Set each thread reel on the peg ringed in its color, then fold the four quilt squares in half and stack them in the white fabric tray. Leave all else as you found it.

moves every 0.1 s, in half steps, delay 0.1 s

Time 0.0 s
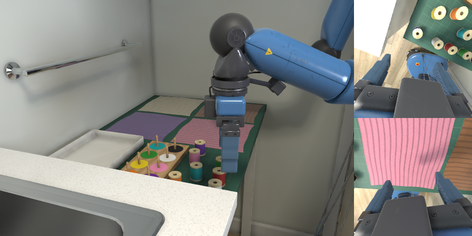C520 R543582504500600500510500599094e621537495 L524569380500600500510500599094e600534383

hold
B501500499
B505501498
B510501496
B515502493
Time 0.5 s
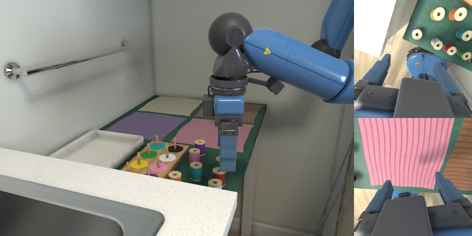C520 R541582505500600500511500599094e619537495 L522568380500600500511500599094e598534383

B519503491
B524503490
B527503489
B530504487
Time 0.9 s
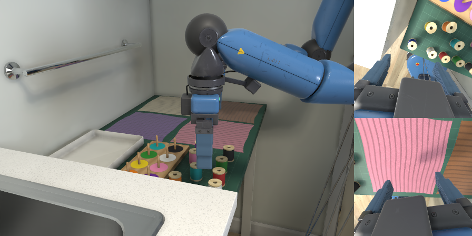C520 R533582508500600500514500599094e611537496 L510569384500600500514500599094e586534385

B532504485
B534504485
B535504484
B536504484
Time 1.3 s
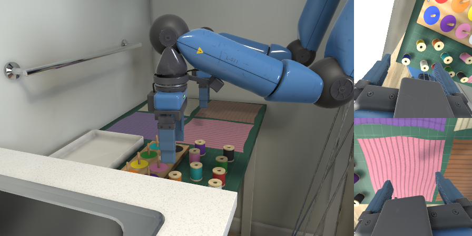C520 R521582514500600500518500598094e598537498 L493569391500600500518500598094e569534388

B535504484
B534504485
B532504486
B530504487
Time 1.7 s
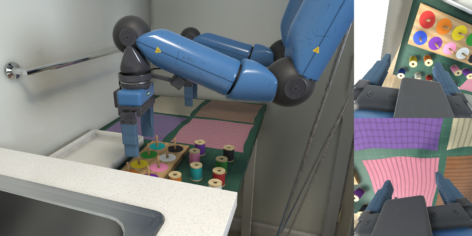C520 R510582520500600500523500597094e586537500 L475569399500600500523500597094e551534392

B527504488
B524503489
B519502491
L503498500 B515502493
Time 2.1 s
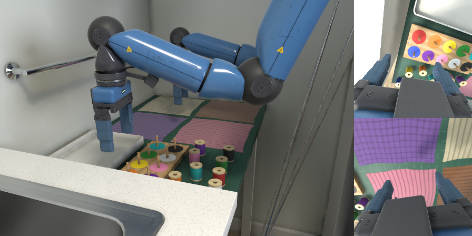C520 R502582525500600500526500597094e578537502 L463569405500600500526500596094e539534396

B510501496
B505501498
hold
hold
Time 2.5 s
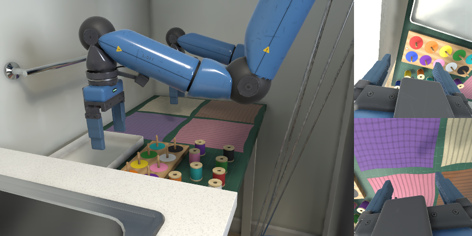C520 R500582526500600500527500596094e575537503 L460569406500600500527500596094e536534397

hold
hold
hold
L507504499
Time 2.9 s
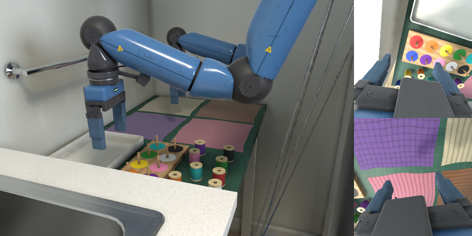C520 R500582526500600500527500596094e575537503 L460569406500600500527500596094e536534396

L517508495500502500494
L529512493
L537516491500502500488
L547520487500502500500
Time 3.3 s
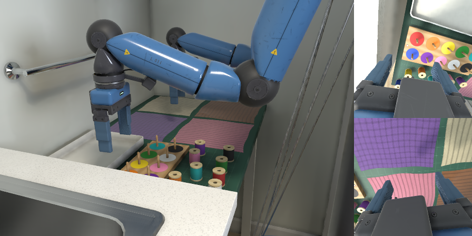C520 R500582526500600500527500596094e575537503 L466571405500600500528500596082e542536396

L553524487500504500494
L556526487500504500500
L556526487500504500494
L555526486500504500500
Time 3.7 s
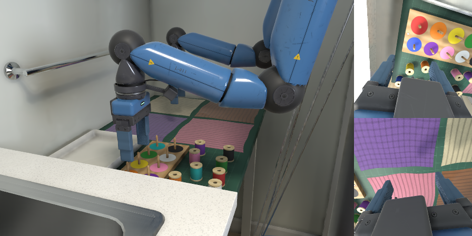C520 R500582526500600500527500596094e575537503 L478577402500600500531500595070e555539394

L555526486500504500494
L556526487500504500500
L556526487500504500496
L549522488
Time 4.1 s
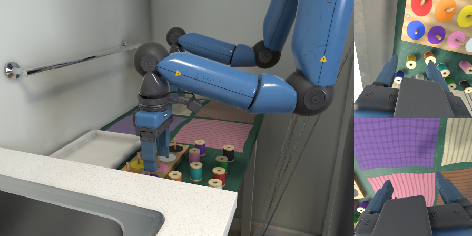C520 R500582526500600500527500596094e575537503 L491583399500600500534500594060e569540392

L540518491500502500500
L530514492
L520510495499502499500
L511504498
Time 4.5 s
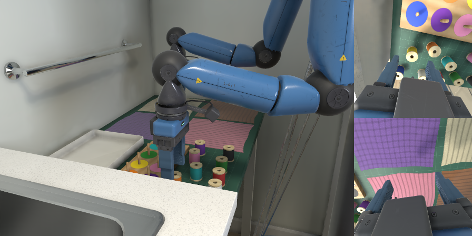C520 R500582526500600500527500596094e575537503 L497586397500600500535500594060e576539392

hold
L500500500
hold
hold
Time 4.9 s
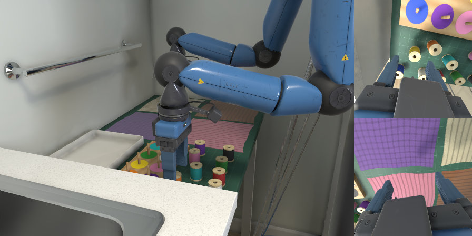C520 R500582526500600500527500596094e575537503 L498586397500600500536500593060e577539392

hold
hold
L519512518500500500493
L538524536501500501488
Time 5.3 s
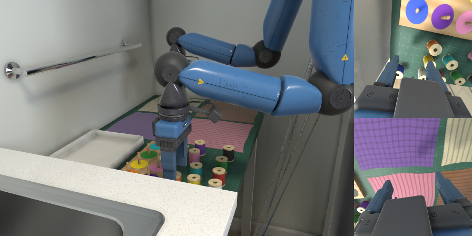C520 R500582526500600500527500596094e575537503 L499588399500600500535500594060e578539391

L545528543
L542526540
L524516524
L508506506
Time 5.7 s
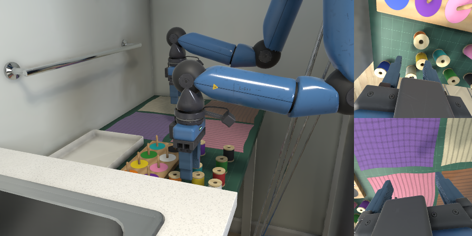C520 R500582526500600500527500596094e575537503 L508593407499600500536500593048e585538388

hold
hold
L480500513
L459500523
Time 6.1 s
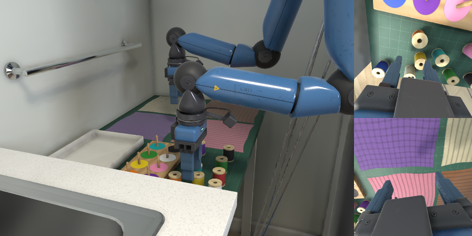C520 R500582526500600500527500596094e575537503 L506593408500600500535500594048e584538388

L452502527500500497500
L455502525
L472500514500500500500
hold
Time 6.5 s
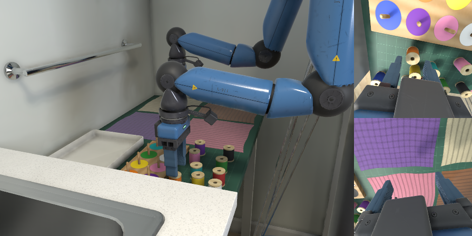C520 R500582526500600500527500596094e575537503 L497594413501600500535500594048e574539391

hold
L503498500
L501500501
L500506500
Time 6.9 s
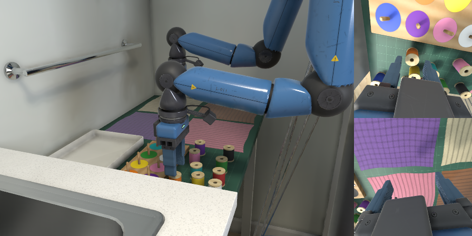C520 R500582526500600500527500596094e575537503 L497593413500600500535500594048e574539391

L499514499
L500520500
L503526500
L503528500
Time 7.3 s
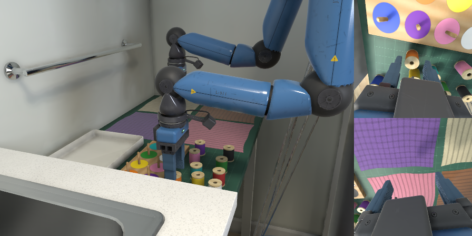C520 R500582526500600500527500596094e575537503 L497598413501600500535500594048e574539391

L501528499
L500522500
L500516500
hold
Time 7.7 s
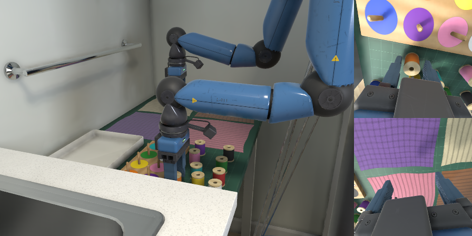C520 R500582526500600500527500596094e575537503 L497603412501600500535500594048e574539391

hold
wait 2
L500500500500500500479
hold
hold
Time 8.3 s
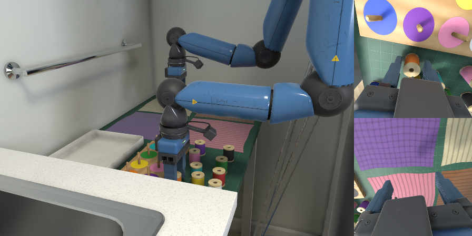C520 R500582526500600500527500596094e575537503 L497603412500600500535500594048e574539391

hold
hold
hold
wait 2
L500490500
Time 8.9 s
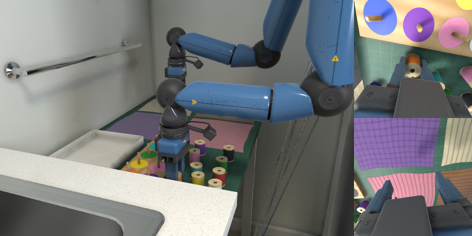C520 R500582526500600500527500596094e575537503 L497603412500600500535500594031e574539391

L501480499
L501466499
L500456500
L499446501
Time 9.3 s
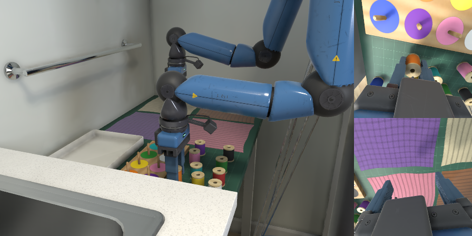C520 R500582526500600500527500596094e575537503 L497596412500600500535500594031e574539391

L494440503500500500500
L477448507
L460462515500500500500
L447480521
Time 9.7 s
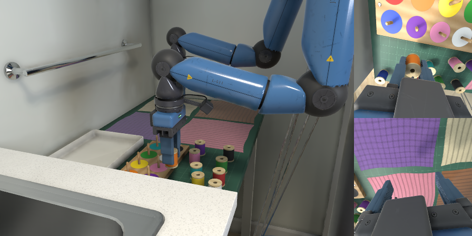C520 R500582526500600500527500596094e575537503 L493585414500600500535500594031e568540392

L439494522
L437500522
L439498522
L439498522
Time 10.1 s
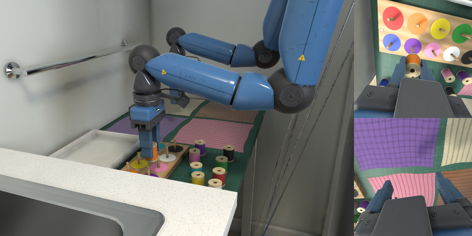C520 R500582526500600500527500596094e575537503 L479584419500600500535500594031e555539396

L439498522
L448502520
L458506516
L474512510
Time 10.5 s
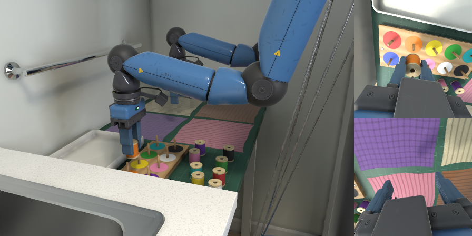C520 R500582526500600500527500596094e575537503 L467585423500600500535500594031e543536400

L490514504
L497510500
hold
hold
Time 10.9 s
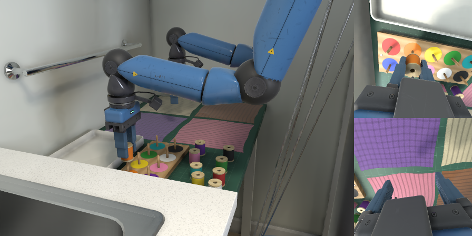C520 R500582526500600500527500596094e575537503 L466587424500600500535500594031e542535400

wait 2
L500500500
L500502500
L500504500
L497506500
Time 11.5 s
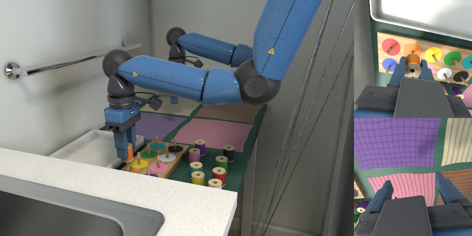C520 R500582526500600500527500596094e575537503 L466588424500600500535500594031e542535400

L497508500
L500510500
L500510500
L500510500
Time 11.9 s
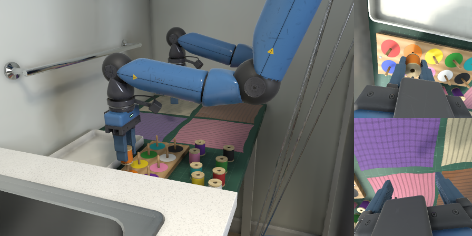C520 R500582526500600500527500596094e575537503 L465590424500600500535500594031e542535400

L500510500
L500510500
L500510500
L501510499
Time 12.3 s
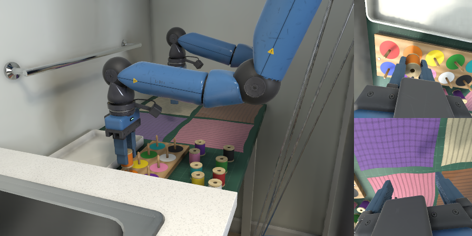C520 R500582526500600500527500596094e575537503 L465593424500600500535500594031e542535400

L501510499
L500510500
L500510500
L500510500
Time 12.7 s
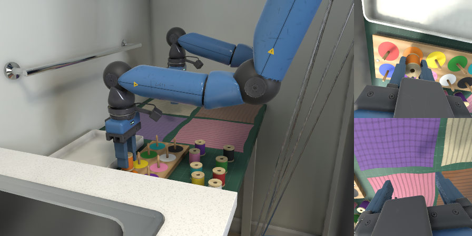C520 R500582526500600500527500596094e575537503 L465595424500600500535500594031e542535400

L500510500
L500510500
L500510500
L501510501
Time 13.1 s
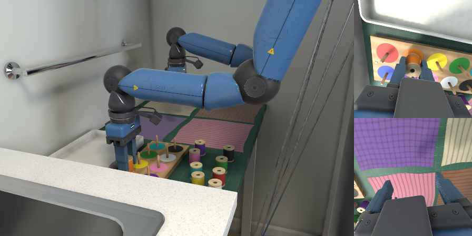C520 R500582526500600500527500596094e575537503 L465598424500600500535500594031e542535400

L501508501
L500506500
L500506500
hold
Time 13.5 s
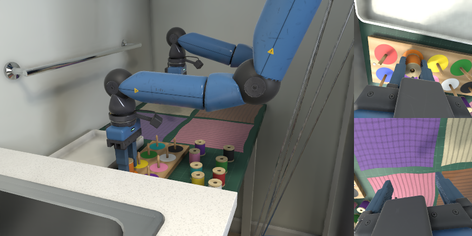C520 R500582526500600500527500596094e575537503 L465599424500600500535500594031e542535400

L500502500
hold
hold
L501502499500500500514
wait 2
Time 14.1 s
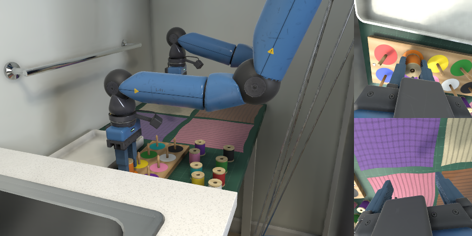C520 R500582526500600500527500596094e575537503 L465599424500600500535500594039e542535400

hold
hold
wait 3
L500490500
L500478500
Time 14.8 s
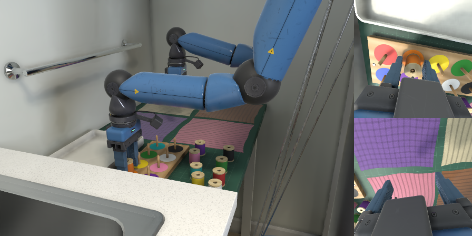C520 R500582526500600500527500596094e575537503 L465599424500600500535500594045e542535400

L499464501
L501454501
L514452501499504501500
L530460500500510500500
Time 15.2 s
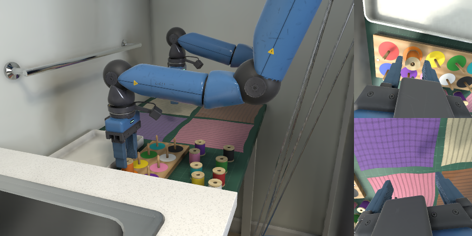C520 R500582526500600500527500596094e575537503 L466591424499600500536500593045e543536400

L550478498500516500500
L564494499499522499500
L572502499499524499500
L572504499500524500500
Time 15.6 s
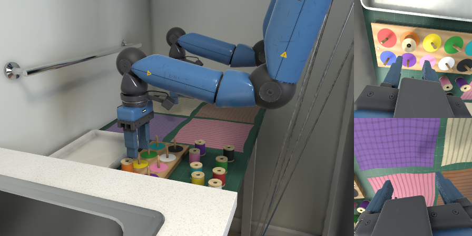C520 R500582526500600500527500596094e575537503 L477587424500600500548500588045e554538397

L571504498500522500500
L569504499500522500500
L569504499500524500500
L569502499500524497500
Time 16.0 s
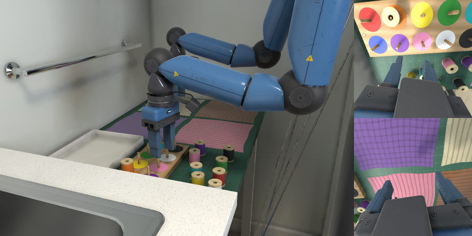C520 R500582526500600500527500596094e575537503 L493588424499600500563501578045e568540392

L569502499500522497500
L567506499500522500500
L552514498500518500500
L534522499500510500500
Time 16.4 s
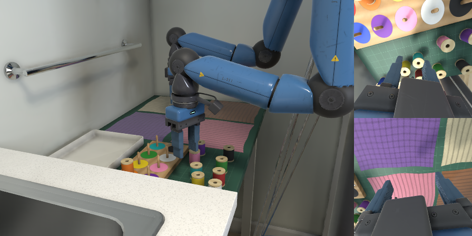C520 R500582526500600500527500596094e575537503 L508589424499600500575501566045e579539386

L516524499
L506522500
L500512500
L500504500
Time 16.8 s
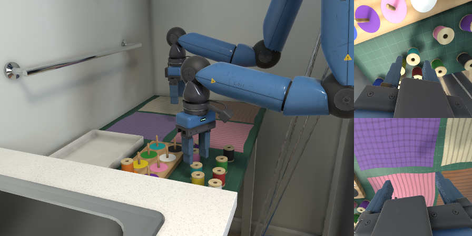C520 R500582526500600500527500596094e575537503 L511594424499600500577501564045e581538385

hold
hold
L500504500
L500512500
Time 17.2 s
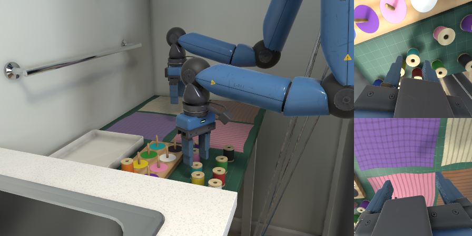C520 R500582526500600500527500596094e575537503 L511594424499600500577501564045e581538385

L500520500501502499500
L503526500
L501528501
L503528500
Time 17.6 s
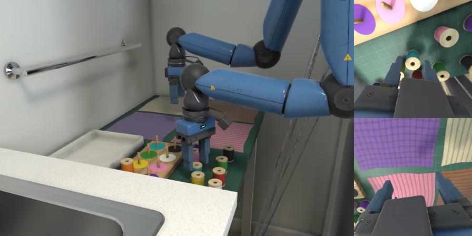C520 R500582526500600500527500596094e575537503 L511599424500600500578500563045e581538385

L501522499
L500514500
L500506500
hold
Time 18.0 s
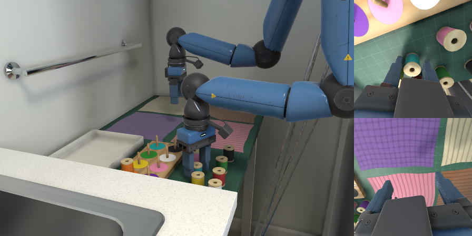C520 R500582526500600500527500596094e575537503 L511603424500600500578500563045e581538385

L500500500499500499500
hold
L500500500500500500500
L500500500500500500482
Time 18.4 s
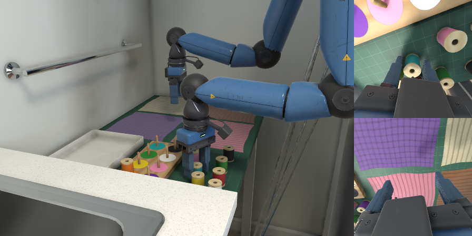C520 R500582526500600500527500596094e575537503 L511603424500600500578500563045e581538385

hold
hold
hold
hold
hold
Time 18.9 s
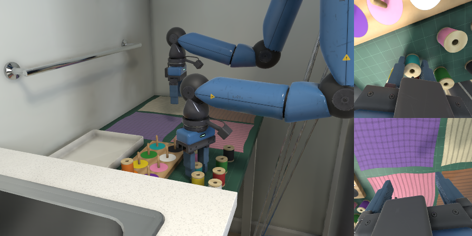C520 R500582526500600500527500596094e575537503 L511603424501600500578500563030e581538385

hold
hold
L501490499
L501478499
L500464500
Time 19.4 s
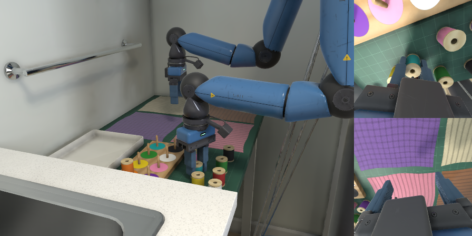C520 R500582526500600500527500596094e575537503 L512601424500600500578500563030e581538385

L500452500
L499442501
L497438506
L485450525
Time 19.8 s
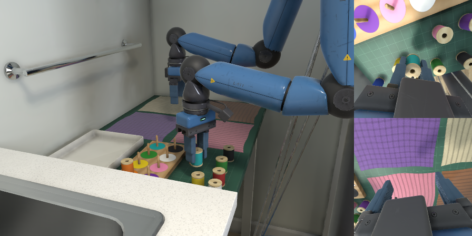C520 R500582526500600500527500596094e575537503 L511589424500600500578500563030e580539385

L471468542
L465484553500500500500
L462494556
L460498557
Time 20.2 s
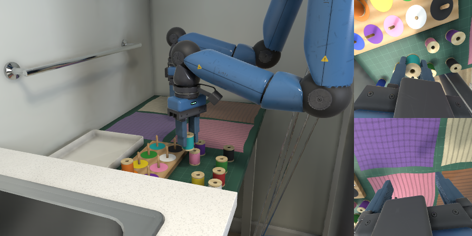C520 R500582526500600500527500596094e575537503 L504584435500600499578500563030e569540391

L462500559
L463500558
L463498558
L460498557
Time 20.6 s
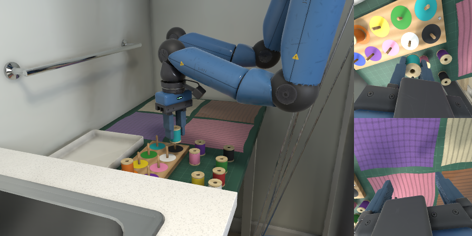C520 R500582526500600500527500596094e575537503 L495584448500600500578500563030e558539400

L460498557
L460498557
L463500558
L468502551
